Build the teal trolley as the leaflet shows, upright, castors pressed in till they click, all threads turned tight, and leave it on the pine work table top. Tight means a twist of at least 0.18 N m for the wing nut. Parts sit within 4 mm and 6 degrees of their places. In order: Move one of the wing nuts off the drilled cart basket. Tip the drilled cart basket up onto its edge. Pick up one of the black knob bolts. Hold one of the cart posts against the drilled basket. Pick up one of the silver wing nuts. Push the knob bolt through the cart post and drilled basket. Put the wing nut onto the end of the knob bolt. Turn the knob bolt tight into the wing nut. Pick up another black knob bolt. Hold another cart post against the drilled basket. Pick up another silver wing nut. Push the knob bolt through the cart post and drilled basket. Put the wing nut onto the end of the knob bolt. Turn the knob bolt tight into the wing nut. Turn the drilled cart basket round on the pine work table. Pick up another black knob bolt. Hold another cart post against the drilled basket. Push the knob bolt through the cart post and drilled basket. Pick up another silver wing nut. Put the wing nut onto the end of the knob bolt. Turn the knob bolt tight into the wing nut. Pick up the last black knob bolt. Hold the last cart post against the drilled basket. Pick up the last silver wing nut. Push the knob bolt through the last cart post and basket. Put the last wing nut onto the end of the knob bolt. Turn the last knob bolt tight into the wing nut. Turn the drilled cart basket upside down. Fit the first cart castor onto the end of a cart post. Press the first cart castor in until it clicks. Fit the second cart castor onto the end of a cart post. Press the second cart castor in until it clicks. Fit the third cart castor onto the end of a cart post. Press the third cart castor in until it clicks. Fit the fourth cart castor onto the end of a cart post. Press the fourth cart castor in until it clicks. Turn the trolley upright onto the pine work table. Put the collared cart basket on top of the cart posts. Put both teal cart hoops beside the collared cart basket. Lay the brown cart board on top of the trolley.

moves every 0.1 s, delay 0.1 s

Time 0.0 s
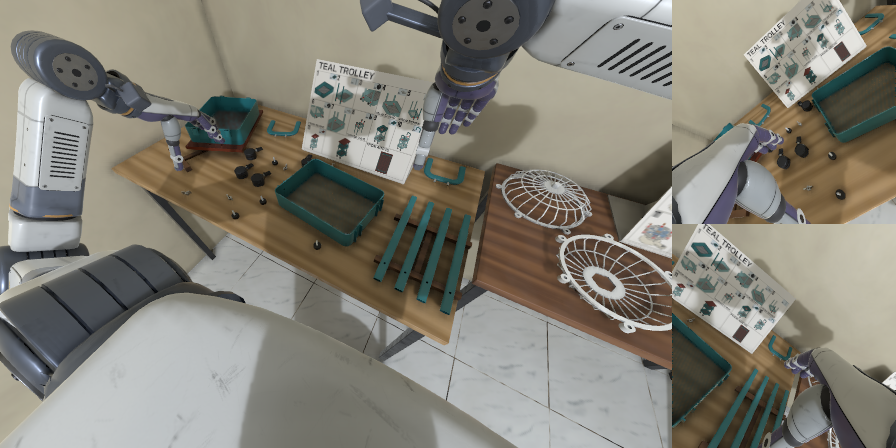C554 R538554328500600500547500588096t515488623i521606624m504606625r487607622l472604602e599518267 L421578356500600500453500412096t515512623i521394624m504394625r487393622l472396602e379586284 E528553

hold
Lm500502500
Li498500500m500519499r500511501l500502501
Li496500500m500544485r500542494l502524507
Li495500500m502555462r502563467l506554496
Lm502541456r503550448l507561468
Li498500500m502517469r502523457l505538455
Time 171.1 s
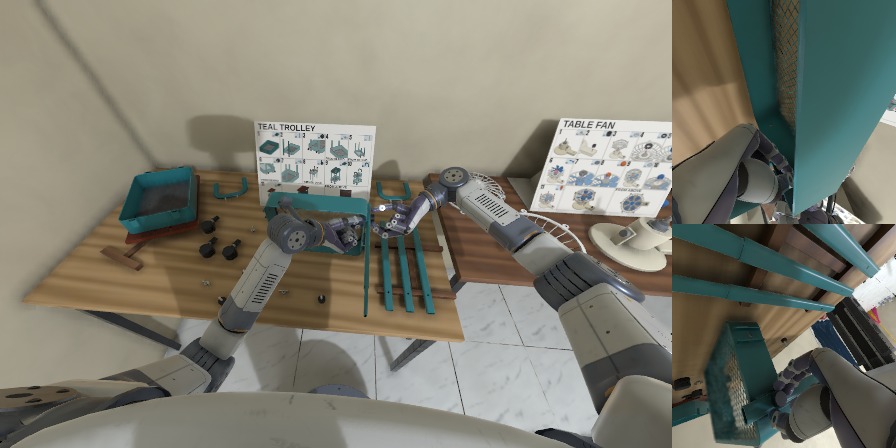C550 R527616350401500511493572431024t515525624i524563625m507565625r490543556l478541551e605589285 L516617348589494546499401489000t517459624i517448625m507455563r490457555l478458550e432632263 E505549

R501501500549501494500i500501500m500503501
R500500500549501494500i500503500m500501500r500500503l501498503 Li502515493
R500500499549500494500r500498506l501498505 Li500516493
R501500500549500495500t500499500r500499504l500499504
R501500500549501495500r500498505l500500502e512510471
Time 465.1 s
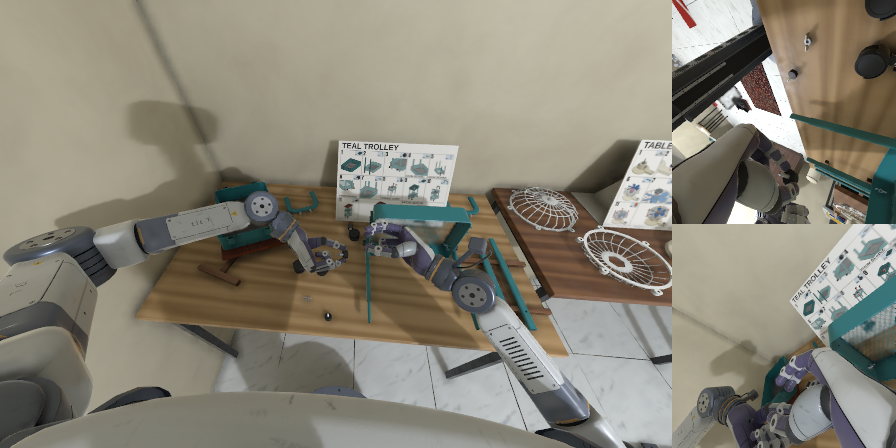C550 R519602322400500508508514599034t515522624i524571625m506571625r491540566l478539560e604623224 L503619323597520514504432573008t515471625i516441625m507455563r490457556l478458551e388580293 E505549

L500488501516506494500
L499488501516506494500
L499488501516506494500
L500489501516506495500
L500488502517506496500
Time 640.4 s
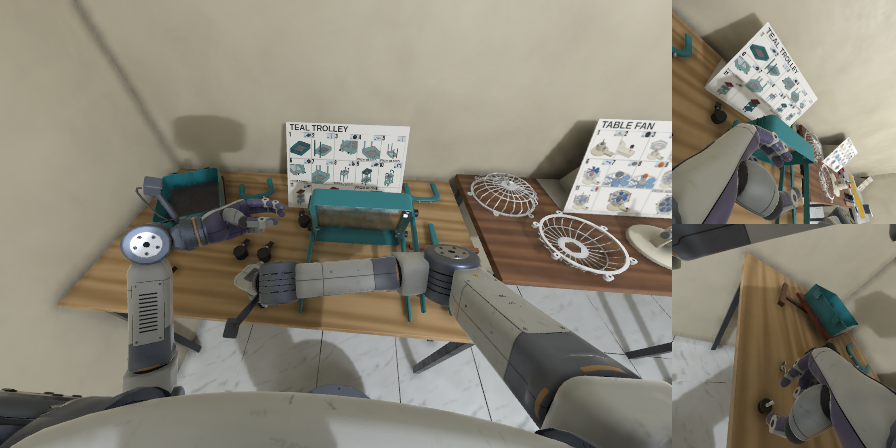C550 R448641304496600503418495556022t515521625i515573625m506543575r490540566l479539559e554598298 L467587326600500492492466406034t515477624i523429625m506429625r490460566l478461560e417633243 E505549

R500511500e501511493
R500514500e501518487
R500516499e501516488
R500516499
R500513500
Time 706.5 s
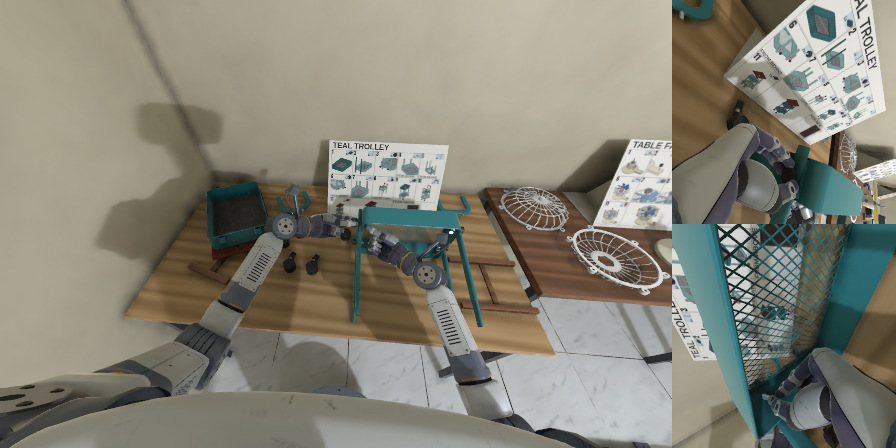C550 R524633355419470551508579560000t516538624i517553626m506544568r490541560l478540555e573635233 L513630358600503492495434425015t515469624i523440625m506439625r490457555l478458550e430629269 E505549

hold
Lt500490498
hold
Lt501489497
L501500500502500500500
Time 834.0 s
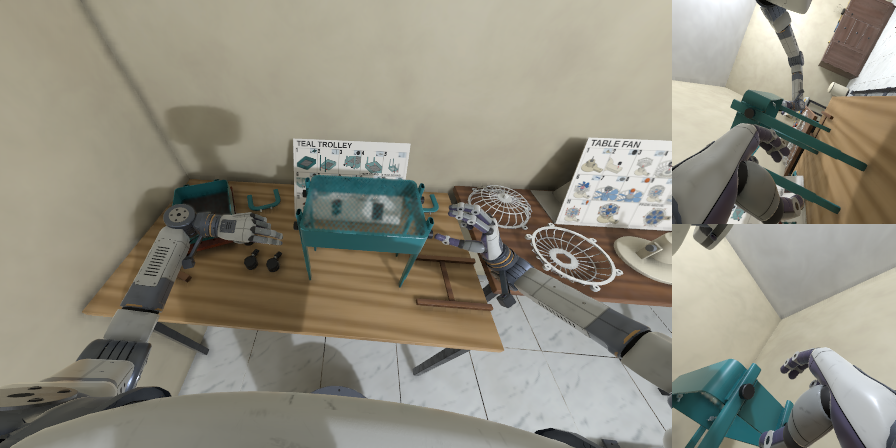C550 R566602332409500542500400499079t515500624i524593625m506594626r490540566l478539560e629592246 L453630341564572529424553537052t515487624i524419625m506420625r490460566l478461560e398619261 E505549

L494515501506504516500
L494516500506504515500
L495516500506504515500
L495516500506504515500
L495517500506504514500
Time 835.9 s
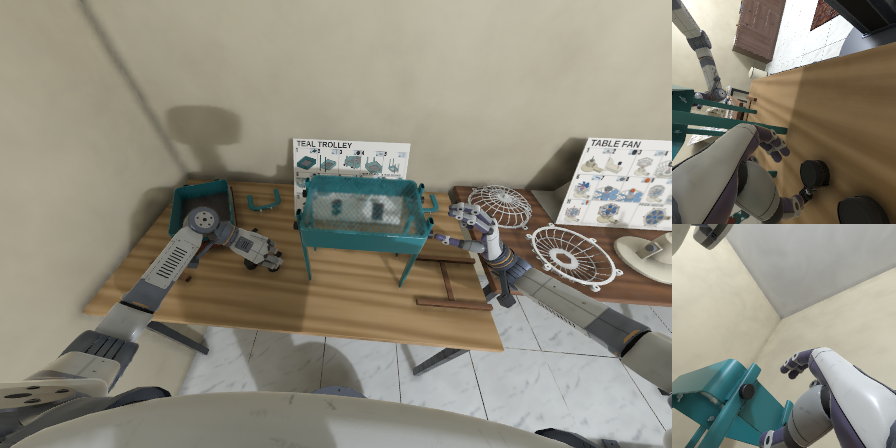C550 R566602332409500542500400499079t515500624i524593625m506594626r490540566l478539560e629592246 L446653342526588540416501554052t515487624i524419625m506420625r490460566l478461560e393615262 E505549

L500500500
hold
hold
L500502500
L500505500
L500509500
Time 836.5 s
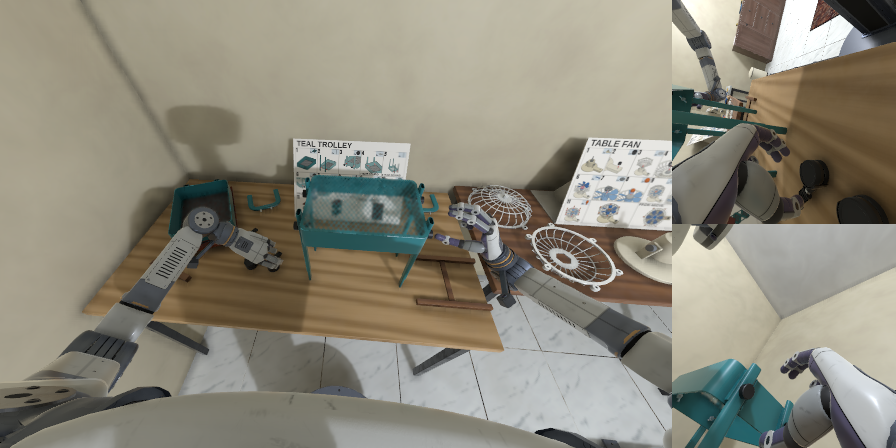C550 R566602332409500542500400499079t515500624i524593625m506594626r490540566l478539560e629592246 L446653342526588540416501554052t515487624i524419625m506420625r490460566l478461560e393615262 E505549

L500512500
L500514500
L500514500
L500514500
L500513500
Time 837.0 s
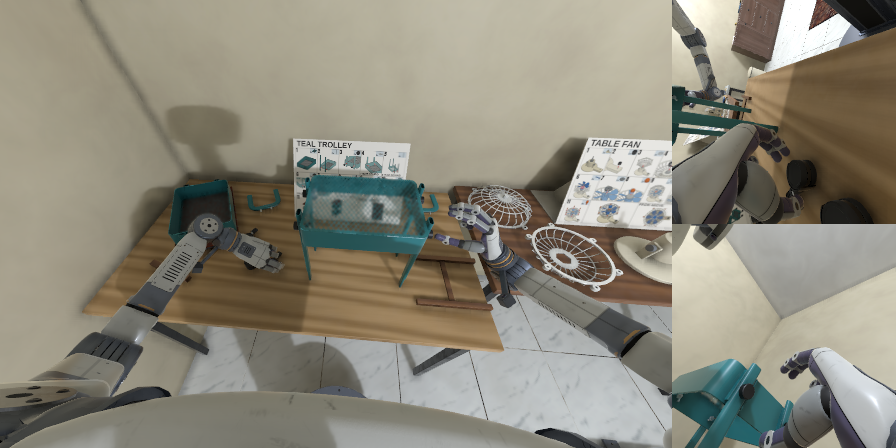C550 R566602332409500542500400499079t515500624i524593625m506594626r490540566l478539560e629592246 L446660342526588540416501554052t515487624i524419625m506420625r490460566l478461560e395617261 E505549

L500510500500500501500
L500506500
hold
L500501500
hold
hold
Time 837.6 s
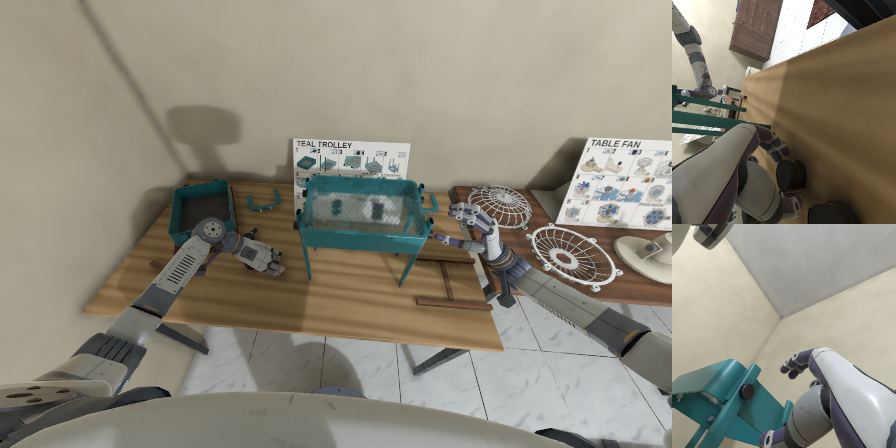C550 R566602332409500542500400499079t515500624i524593625m506594626r490540566l478539560e629592246 L446664342525588540416500554052t515487624i524419625m506420625r490460566l478461560e396617261 E505549

Lt500495500i500505500m500504500
hold
Lt500495500i500505500m500504500
Lt500496500i500504500m500504500
Lt500496500i500504500m500504500
Li500504500m500504500
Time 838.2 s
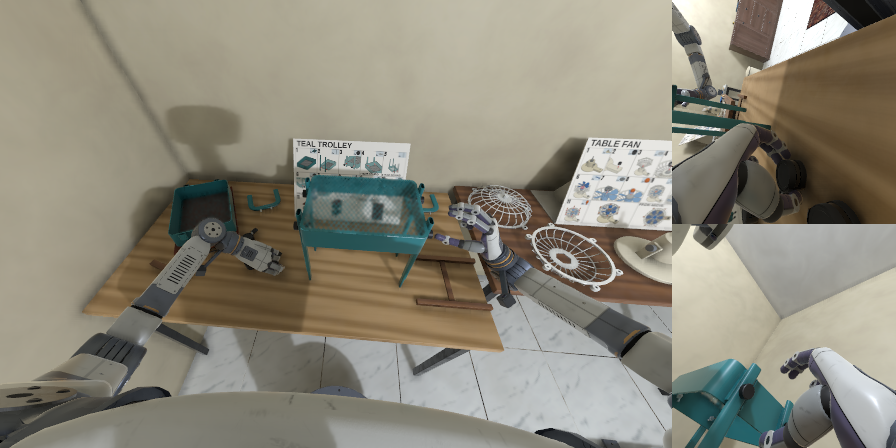C550 R566602332409500542500400499079t515500624i524593625m506594626r490540566l478539560e629592246 L446664342525588540416500554041t515481624i523425625m506425625r490460566l478461560e396617261 E505549

Lt500501500i500504500m500499500
Li500504500
Lt500494499i500501500m500502500r500500499l500500499
Lt501484497i499504499m500507498r500500497l501500498
Lm500507499l501500497
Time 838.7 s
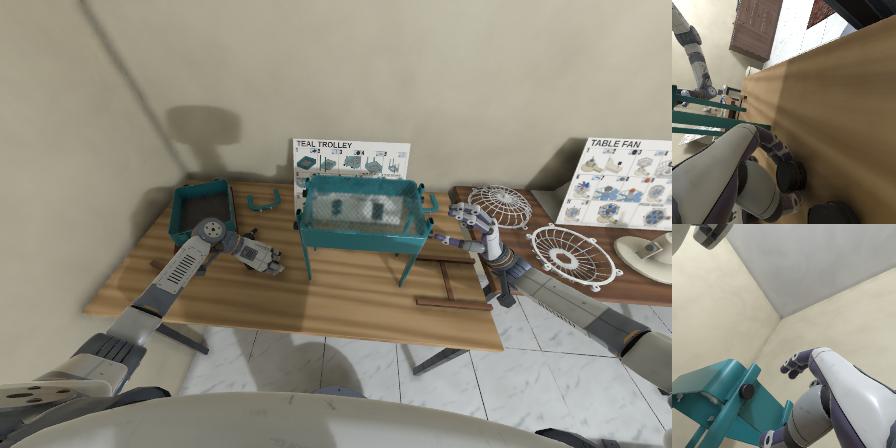C550 R566602332409500542500400499079t515500624i524593625m506594626r490540566l478539560e629592246 L446664342525588540416500554039t515482624i524430625m506426625r490460566l478461560e396617261 E505549

Lt501485497i499506498m500507498r500500497
Lt501485497i500507498m500508498r500500497l501500497
Lr500500497
Lr500500497l501499498
Li499506499r500500497l500500498
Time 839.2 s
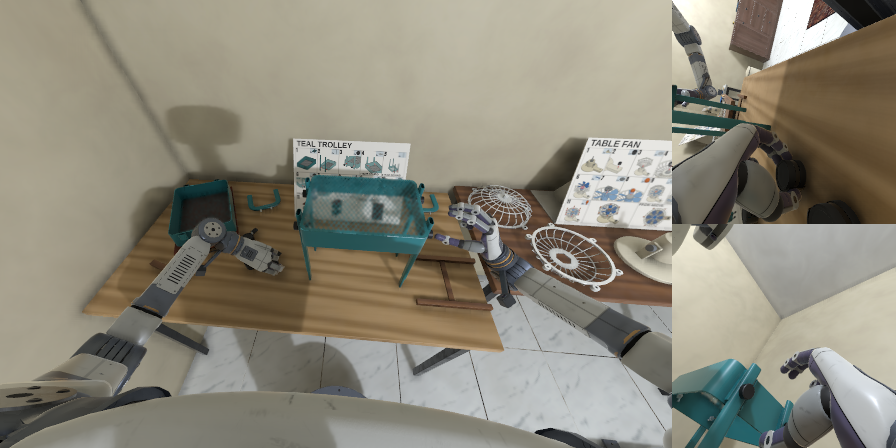C550 R566602332409500542500400499079t515500624i524593625m506594626r490540566l478539560e629592246 L446664342525588540416500554036t515479624i524429625m507427625r490460561l479461555e396617261 E505549

hold
L500499500r500499497l500500498
L500497500
L500494500
L500489500r499499499l500499499
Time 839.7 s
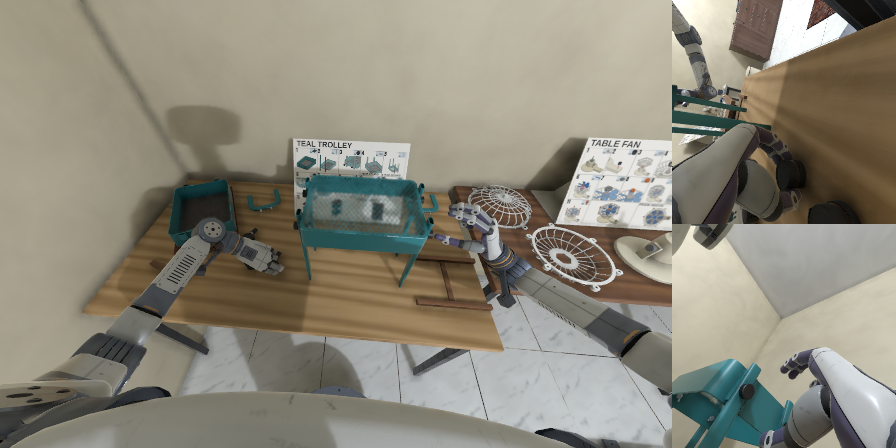C550 R566602332409500542500400499079t515500624i524593625m506594626r490540566l478539560e629592246 L446664342525588540416500554036t515479624i524429625m507427625r491459557l479461553e396617261 E505549

L500485500
L500484500
L500484500r500498499l500499499
L500487500
L500492500
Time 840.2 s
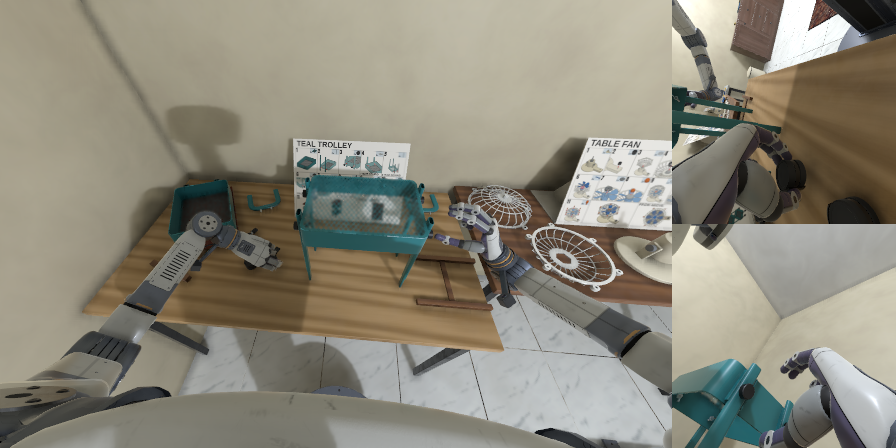C550 R566602332409500542500400499079t515500624i524593625m506594626r490540566l478539560e629592246 L446655342525588540416500554036t515479624i524429625m507427625r490458556l478459551e393615262 E505549

L500496500
hold
hold
hold
R501496505499502501500 L500499504502499501500t502478495i498510498m499511497
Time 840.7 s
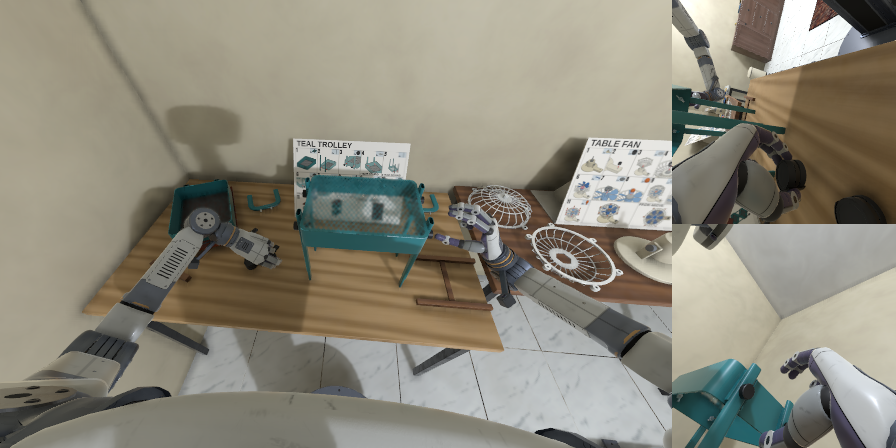C550 R566602332409500542500400499079t515500624i524593625m506594626r490540566l478539560e629592246 L446654342525588540416500554036t515479624i524429625m507427625r490457556l478459551e393615262 E505549

R502491512497504502500 L500497509504499503500t502476494i498511498m499513496l500499500
R504483522495507504500 L500494517507498506500t502475493i498513497m499514496
R507477530493509505500 L500492524510496508500
R509473536490511506500 L500489528512495509500t502475493
R511472538489512508500 L499487530514496510500t502473492i499514497m501514495
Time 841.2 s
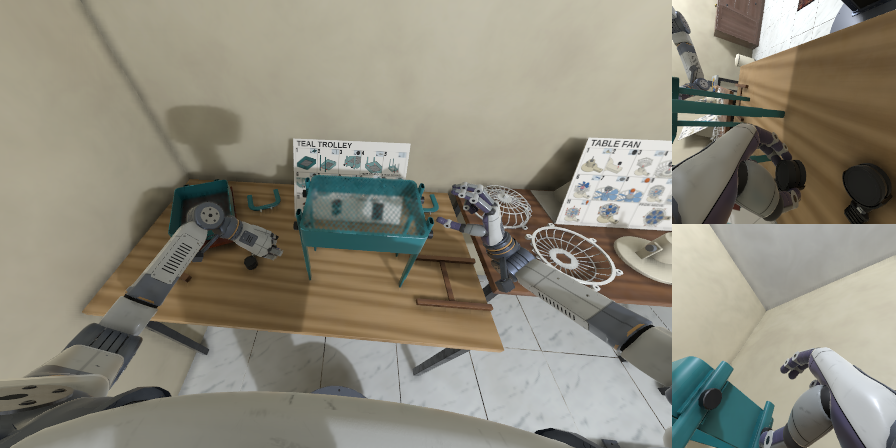C550 R568593343415499552506401508079t515500624i524593625m506594626r490540566l478539560e629591247 L445651351514585551414485549035t515478624i523429625m505427625r490457556l478458551e394614265 E505549

R513474536489512508500e501495505 L499484530515496510500t503469490i498515496m501516494
R515477534488511508500 L500482530515496509500t503466488i498517495m500518493
R516481531487510509500 L501479529516496508500t504464487i498518495
R517485529487509510500 L501478529516496508500
R518489525488508510500 L502476527516497507500
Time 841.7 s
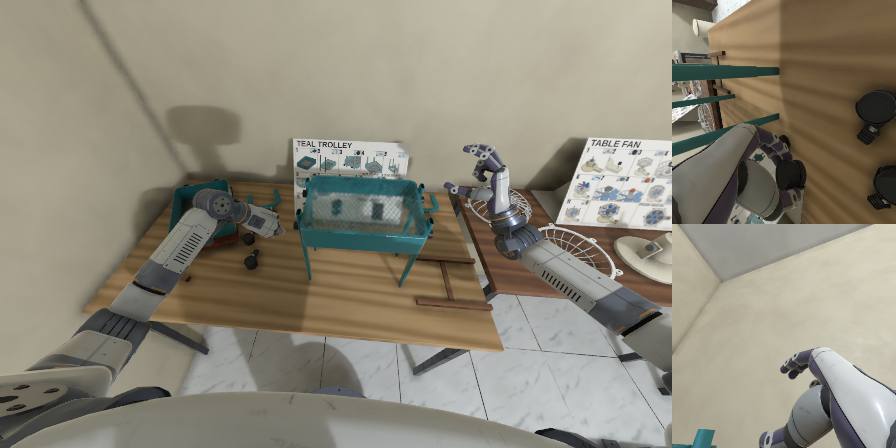C550 R577580364427500569527408529079t515500624i524593625m506594626r490540566l478539560e629590250 L444639370495566575416456532034t515478624i525430625m506428625r490457556l478458551e396612272 E505549

R519492523487508510500 L503474526516498507500
R520496520487507510500 L503473524516498507500
R520498517487506510500 L504471523517497506500
R519501514487505510500 L506470522517498506500
R518504511487504510500 L507468521517499506500e510502508
